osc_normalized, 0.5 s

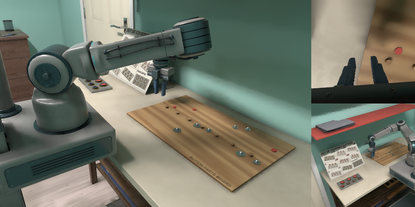R 518 146 60, 0 1 -100, 34 -94 0, 28. Base. Camera -82 -683 484, 52 74 -43, 83 -56 2

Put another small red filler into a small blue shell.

[0.147, -0.406, -0.117, -0.008, 0.000, -0.089, 0.50, 0.000, 0.000, 0.000]
